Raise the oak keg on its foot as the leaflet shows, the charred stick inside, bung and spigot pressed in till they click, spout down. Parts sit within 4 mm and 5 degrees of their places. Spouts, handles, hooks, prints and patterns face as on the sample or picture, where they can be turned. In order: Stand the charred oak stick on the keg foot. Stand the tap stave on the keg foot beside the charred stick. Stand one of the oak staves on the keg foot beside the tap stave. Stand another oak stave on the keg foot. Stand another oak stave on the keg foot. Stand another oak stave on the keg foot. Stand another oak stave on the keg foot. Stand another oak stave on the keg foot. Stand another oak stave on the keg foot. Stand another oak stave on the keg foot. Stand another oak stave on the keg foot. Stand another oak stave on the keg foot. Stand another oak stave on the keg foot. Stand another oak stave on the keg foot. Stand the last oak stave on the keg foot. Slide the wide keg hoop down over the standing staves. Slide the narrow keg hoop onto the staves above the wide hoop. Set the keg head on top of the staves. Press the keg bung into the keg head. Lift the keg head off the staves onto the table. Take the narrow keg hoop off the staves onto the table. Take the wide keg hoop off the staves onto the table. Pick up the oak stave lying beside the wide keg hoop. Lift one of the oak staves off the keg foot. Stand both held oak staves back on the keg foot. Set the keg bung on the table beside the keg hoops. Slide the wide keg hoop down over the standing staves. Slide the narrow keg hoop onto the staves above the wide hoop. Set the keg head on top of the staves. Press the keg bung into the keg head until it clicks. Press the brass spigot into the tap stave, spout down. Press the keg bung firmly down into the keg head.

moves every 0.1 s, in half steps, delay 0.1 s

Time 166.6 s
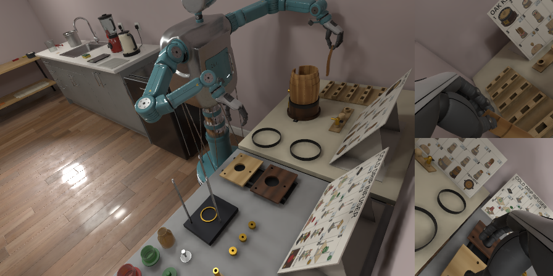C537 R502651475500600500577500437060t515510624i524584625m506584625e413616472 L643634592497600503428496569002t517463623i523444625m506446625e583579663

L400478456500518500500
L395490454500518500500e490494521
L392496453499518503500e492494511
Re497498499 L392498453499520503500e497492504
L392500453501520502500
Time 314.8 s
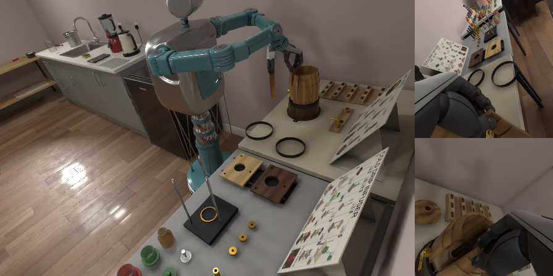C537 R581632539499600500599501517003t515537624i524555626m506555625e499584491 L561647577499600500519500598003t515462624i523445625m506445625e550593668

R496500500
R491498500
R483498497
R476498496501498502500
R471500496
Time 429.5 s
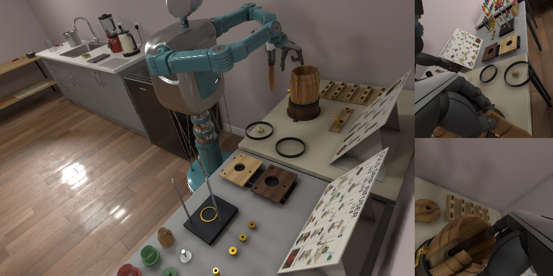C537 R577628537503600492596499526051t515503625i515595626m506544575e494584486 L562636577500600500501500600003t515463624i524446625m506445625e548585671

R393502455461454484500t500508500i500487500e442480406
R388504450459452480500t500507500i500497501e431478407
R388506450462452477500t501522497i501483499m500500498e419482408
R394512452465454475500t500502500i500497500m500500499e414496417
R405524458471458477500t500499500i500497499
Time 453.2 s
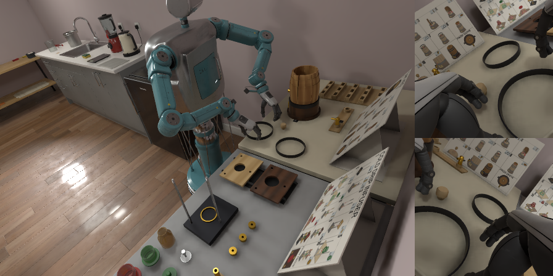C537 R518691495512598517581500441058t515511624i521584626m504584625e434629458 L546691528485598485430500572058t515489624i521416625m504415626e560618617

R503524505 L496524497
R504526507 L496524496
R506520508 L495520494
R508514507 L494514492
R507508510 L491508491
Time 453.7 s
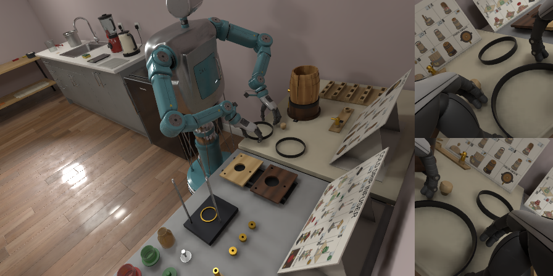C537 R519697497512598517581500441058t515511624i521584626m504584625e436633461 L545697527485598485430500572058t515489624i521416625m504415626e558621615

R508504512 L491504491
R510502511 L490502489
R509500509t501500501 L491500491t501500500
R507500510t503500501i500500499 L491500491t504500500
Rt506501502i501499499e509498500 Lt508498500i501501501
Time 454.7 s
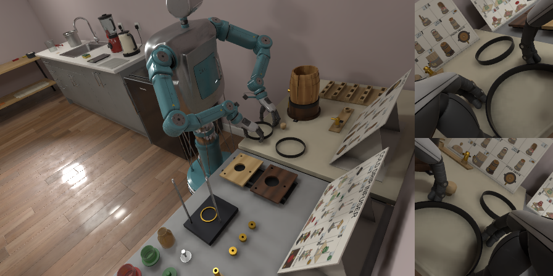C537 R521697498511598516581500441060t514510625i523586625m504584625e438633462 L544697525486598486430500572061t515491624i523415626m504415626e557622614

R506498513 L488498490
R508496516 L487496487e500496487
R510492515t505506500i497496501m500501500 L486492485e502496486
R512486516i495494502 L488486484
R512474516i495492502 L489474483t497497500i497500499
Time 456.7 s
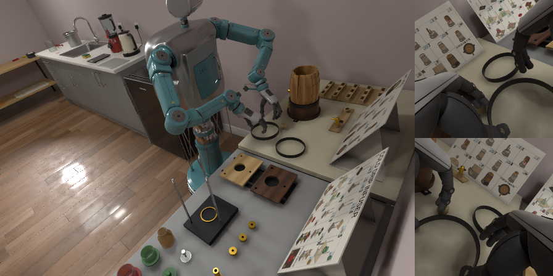C537 R525684497512598517581501442054t526516624i523584625m504585625e441628459 L545684520485598485430500572049t528481624i521420626m504415625e561614610

Lt488508501i500496500
Rt496501500 L499502498t493505500i500498500
Rt498500500
R499502498 L499502498
R497508490 L497506490
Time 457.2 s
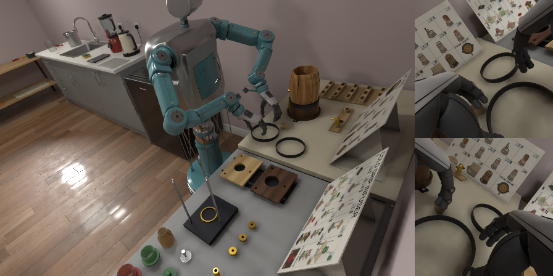C537 R525684496512598517581500442053t519517624i524584625m504585625e440628458 L545684519485598485430500571058t516489624i521416626m504415625e560615609

R493514481 L493514481
R491522473 L491524473
R488528468 L489528470
R491530473 L492530475
R496528482 L494530483
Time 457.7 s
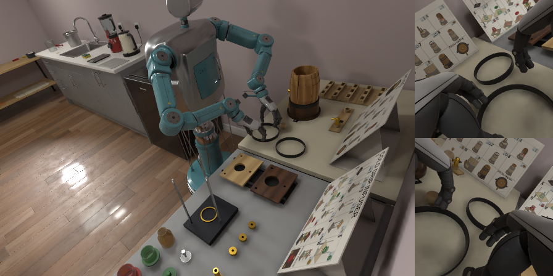C537 R523690489512598517581500442053t519517624i524584625m504585625e435628457 L542690512485598486430500572059t515489624i521416626m504415625e557619602

R498528492 L498528492
R499526498 L498524496
R500520500 L500520500
R500512500 L501512502
R495506494 L505506506
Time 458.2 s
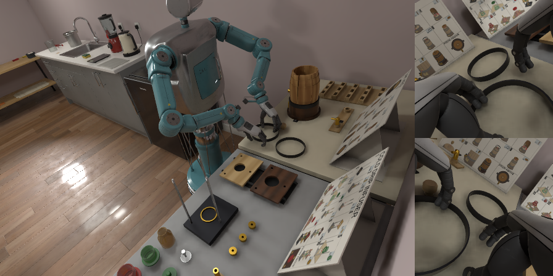C537 R522696488512598517581500442053t519517624i524584625m504585625e435630459 L542696511485598485430500572059t515489624i521416626m504415625e554623601

R490502489 L510502511e508492507
R489500487 L511500513
R490500489 L511500513m500501500
R491498491 L510500511
R491500491 L509500509m499501499
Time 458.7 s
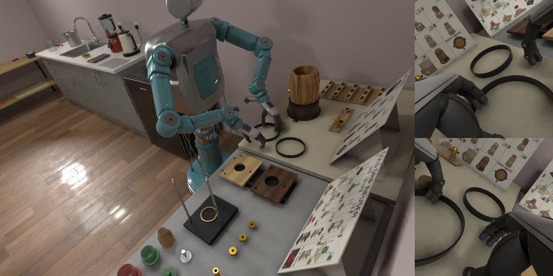C537 R520696485512598517581500442053t519517624i524584625m504585625e432629457 L545696514485598485430500572058t515489624i521416626m504416625e556622603

Lm499500499
R499500498 Lm499499499
Lm500498500
Lm500497501
Lm500495501
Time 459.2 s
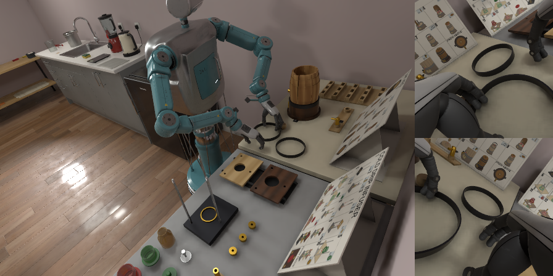C537 R519696484512598517581500442053t519517624i524584625m504585625e431628457 L545696515485598485430500571059t515489624i521416626m504415625e556622604

Lm500482500
L500500500m500470497
Lm500469495
Lm499469491
Lm499470486
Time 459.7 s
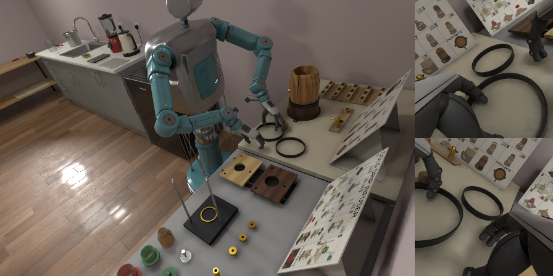C537 R519696484512598517581500442053t519517624i524584625m504585625e431628457 L545696515485598485430500572076t515489624i521416626m504381621e556622604

Lm499476488
Lm498485493
Lt499504501m499503504
Lt499504501m500515510
Lt499505500m501517510
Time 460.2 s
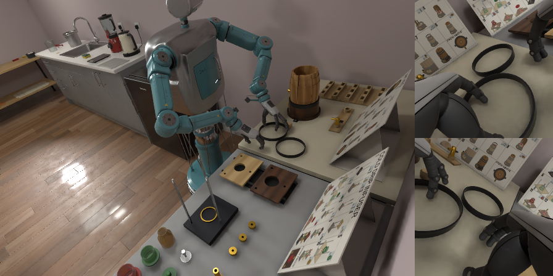C537 R519696484512598517581500442053t519517624i524584625m504585625e431628457 L545696515485598485430500571085t515490625i521416626m502365616e556621604

Lm501516507
Lt500499500m501520507
Lt501497500m501523507
Rm500513500 Lm500525506
Rm500527499 Lm499521505
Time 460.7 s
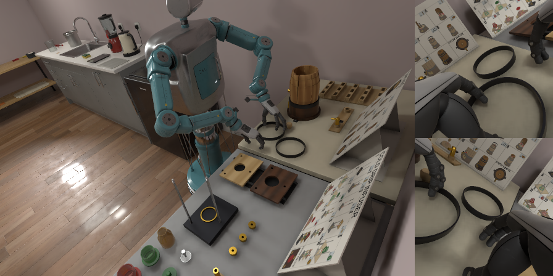C537 R519696484512598517581500442054t519517624i524584625m504587625e431628457 L546695514487598484430502571075t515491625i521416626m505385623e556621604

Rm500529497 Lm498511504
Rm500523497 Lm496497502
Rm500516497 Lm495488499
L498512505504500504500m494480494
Lm495475488
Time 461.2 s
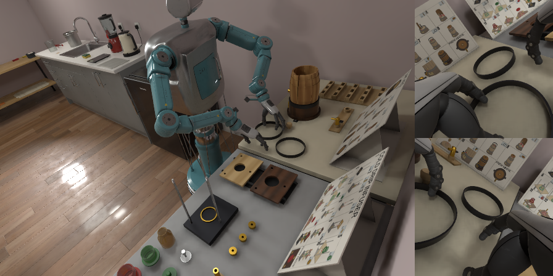C537 R519697484512598517581500442072t519517624i524584625m504623622e431628457 L545697515486598485430501572080t515490625i521416626m499375622e556622604

Lm501488493
Lm505503501
Lm505511505
Lm503509505
Lm502505502
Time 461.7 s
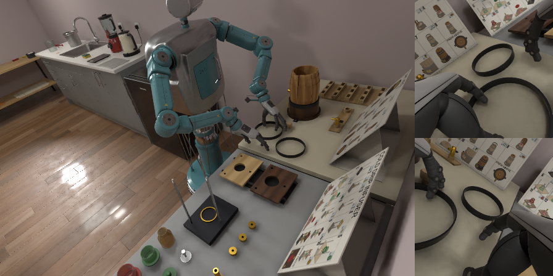C537 R519696484512598517581500442072t519517624i524584625m504624622e431628457 L545696515485598486430500572079t515490625i521416626m503375621e556621604

hold
R500498500 L500498500
R500492500e502490495 L500492500
R500480500 L500482500
R500470500 L500468500
R500466500 L500466500
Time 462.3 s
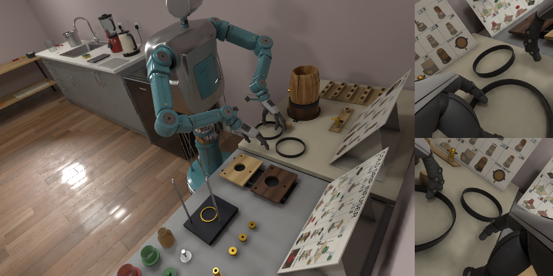C537 R519694485512598517581500441072t519517624i524584625m504624622e431626456 L545694515485598485430500572079t515490625i521416626m504377622e557619605

R500472500 L500472500
R500482500 L500482500
hold
hold
hold
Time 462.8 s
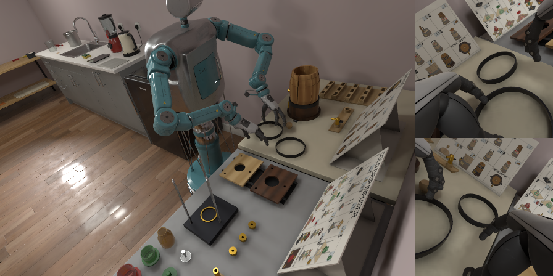C537 R519688484512598517581500442072t519517624i524584625m504624622e431625455 L545688515485598486430500572079t515490625i521416626m504377622e558617605

R503500501t496492501i492500501m500457501 L501500502t500501500i503500500m502521504
R505500502499498498500m502423472 L503500505500498500500m502527504
R513502503499494498500m502428454 L508502512500494500500m502525503
R518502505500490500500t499498500m503462456 L510502515500490500500
R523502506500488500500i499500500 L512502519500490500500m500510500
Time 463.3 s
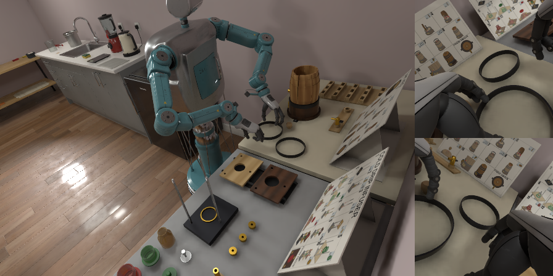C537 R522689485512598517583500445040t515509625i516584626m506545584e433625455 L547689517486598485427500569066t516491625i524416626m507404626e559618607

R526502507500488500500m500498493 L513502522500488500500m500511500e504498516
R527502509500488500500m500500495 L514502524500488500500t500496500i500503500m500501500
R527502509500488500500 L514502524500488500500t501476497i499512499m500508499
R526502507500488500500 L514504524500488500500t500501500i500499500m500504500
R526502507500488500500 L513502522500486500500
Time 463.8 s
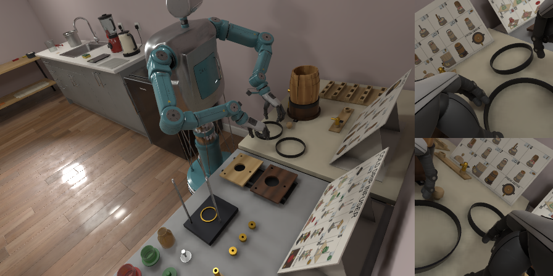C537 R528689487510598518589500455040t515510625i515584626m506544575e439625456 L550689523487598483420500561044t516478624i523423625m507415625e559618612

R526502507500488500500 L513502522500486500500m500501500
R527502509500488500500 L513502522500488500500
R523502506500488500500 L512502521500490500500
R521502505500490500500 L512502519500490500500
R515502504500494500500 L508502512
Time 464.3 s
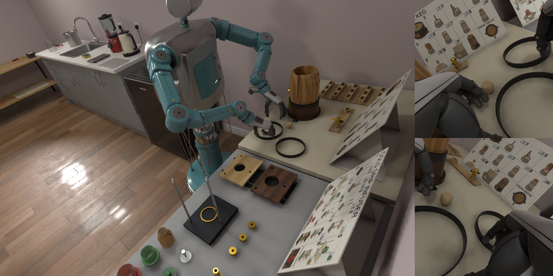C537 R535690489507598519593500464040t515510625i515584626m506544575e444624457 L554690528489598482414500551060t515491625i524416626m506416625e559620617

R509500505500496500500 L504502507500496500500
L502500504
R500500500 L501500502
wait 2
Rt500499500i500501500
Rt500494500i502507500m500501511
Rt500487500i505514500m499512533
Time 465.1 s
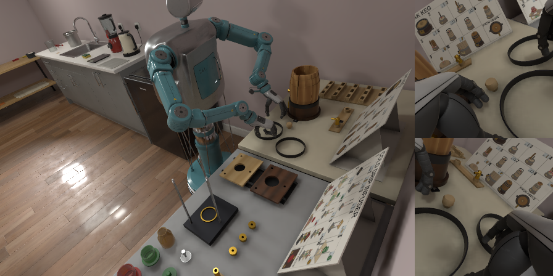C537 R536690490507598519594500466040t515509625i515585626m506544575e446624457 L555690530490598482413500550060t515491625i524416626m506416625e559620617

Rt500482499i506516500m499541548
Rt500483498i507515498m500555538
Rm502547519
Rm502530503
hold
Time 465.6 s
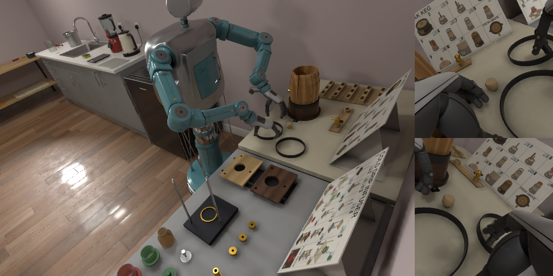C537 R536690490507598519594500466096t515488623i523602625m506597626e446624457 L555690529490598482413500550060t515491625i524416626m506416625e559620617

hold
R500502500t500505502i500497500m500492500
Rt500511502i500491500m500489500 L500502500
R501504502t500511501m500489500 L499504498
Rt500512500m500489499e504496498 L499504498
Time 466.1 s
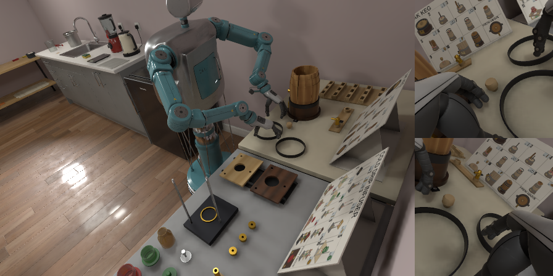C537 R536690490507598519594500466088t515493624i523594627m507597626e446624457 L555690529490598482413500550060t515491625i524416626m506416625e559620617

R500502500i500494499m500489500
R502502499i500492500m500495500 L500502500
R500504500t500503498i500497499m500495500 L500504500e502496495
Ri500497500 L499504498
R500502500t500505500i500498500 L499502498
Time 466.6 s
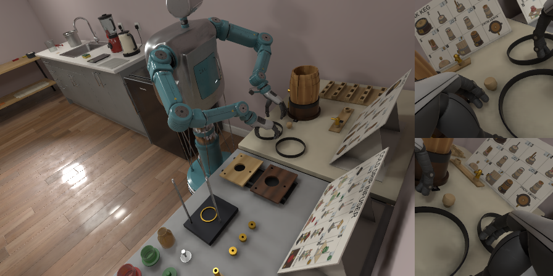C537 R536691490507598519594500466067t516505624i523586625m507586625e446624457 L554691529490598482413500550060t515491625i524416626m506416625e559620617

R501504502t500506500i500496500m500497500
R501504502t500519499i500490500m500491499 L500504500
Rt500505500i500498500m500498500
R500502500t500497500i500502500m500503500
hold
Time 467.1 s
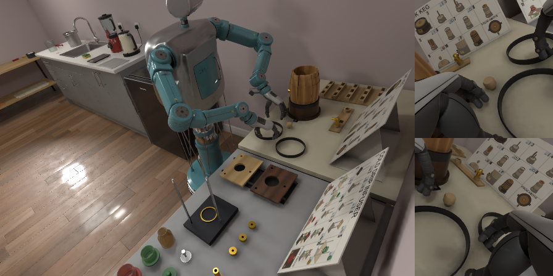C537 R536692490507598519594500466051t515515624i523581626m507581625e446624458 L554692529490598482413500550060t515491625i524416626m506416625e559620616

hold
hold
R500504500 L499504498
R501508502 L499510498
R502516504 L499518498
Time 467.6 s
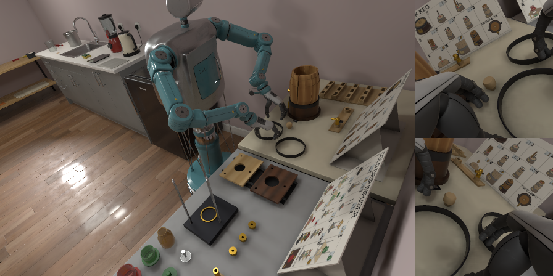C537 R536692490507598519594500466060t515510624i523584625m507585625e446625458 L554692529490598482413500550060t515491625i524416626m506416625e558621616

R502522504 L498522496
R501522506 L496522493
R504518509 L496518491
R505510511 L495510489
R506504513 L494504487
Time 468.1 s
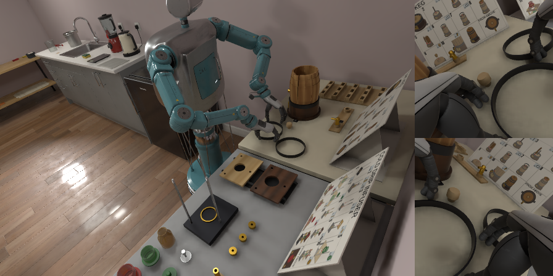C537 R537697492507598519594500466060t515510624i523584625m507585625e448628460 L553697527490598482413500550060t515491625i524416626m506416625e557624614

R506502513 L494502487
R506502513 L494502487
R506502513 L494500487t502499500
R504502513i501500500 L494500487t503498500m500501500
R504500513t505502501 Lt504488500i500505500m500505500
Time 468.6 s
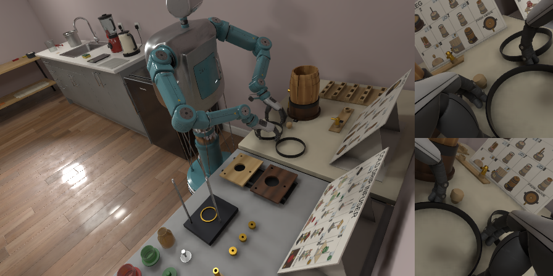C537 R538698494507598519594500466062t511508624i523585625m507584625e449629461 L553698525490598482413500550063t511493624i523415626m506416625e556624611

R504500513t506502501 L492500488t505478498i500510499m500510498
R504500513t508503501m500500501 Lt507471496i500514499m500513497
R504500513t506509500i501496500m500497500 L493500490t507478498i500512499m500507498
Rt506523499i500490500m500491499 Lt509486499i501512499m500505500
Rt508537494i500482499m499484497 L490498489t508494500
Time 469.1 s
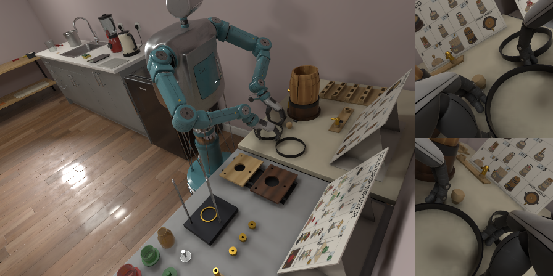C537 R538698494506598518594500466062t508507624i523586625m507582625e450629462 L553698524490598483413500549039t507478623i522419625m506428623e556625611

Rt509541492i499480498m499484496 Lt508497501i501509500m500501502
R504500516t510526495i500485498m500493498 Lt508499501i501507500m500498501
R504498516t510516496i500486497m500493499 L491498491t509499501i500505500
R500498509t508499502i501496500m500501502 L497498499t510501501i501500500m500495501
R496498497t506481505i501509501m500511503 L502498508t510507501i500493500m500490501e505494506
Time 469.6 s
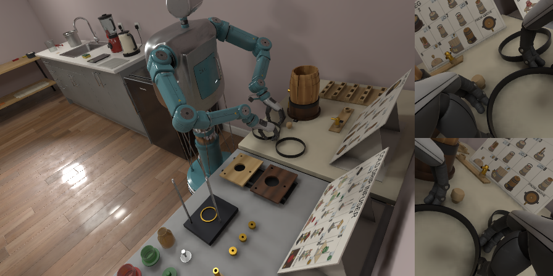C537 R538698494507598518594500465013t509540619i522569624m506566622e449629462 L552698524490598483413500550040t505481623i523425625m506428624e556625611

R493498490t505469505i501517501m500520503 L506498513t509510501i500489500m500487501
R492498488t505469504i501516501 L507500514t507510501i500491500m500488500
R495500489t504475501m500511501 L505500511t506508500m500491500
R498502492t503483499m500507500 L504500507m500496500
Rt501497500 L502500504t501501500
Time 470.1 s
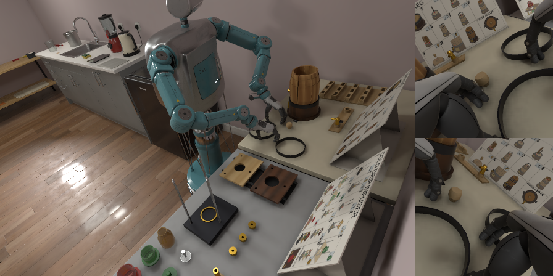C537 R537698492507598519594500466065t515505624i524586625m506585625e447628460 L553698527490598482413500550065t516493624i524414625m507413625e557623614

R499500498500500500500t499504500 Lt499499500m500501500
R499500498m500503501
Rt499504500
Rm501501500 Lm500501500
Rm501500500
